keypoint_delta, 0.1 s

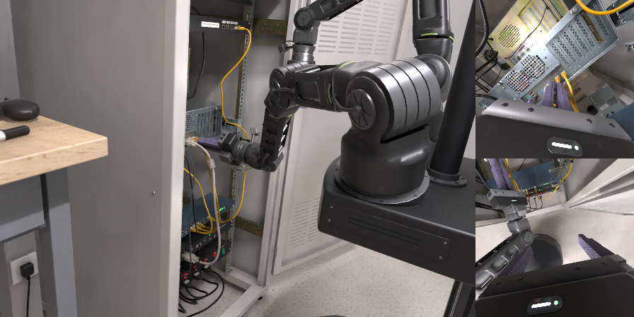R 205 223 1199, 0 100 0, 54 0 84, 110. L -90 378 1235, -84 4 54, 34 81 48, 7. Camera 1111, 3 33 95, 100 -8 0

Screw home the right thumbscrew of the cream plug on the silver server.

R500500500500500500500500500 L498502503495498491506503507
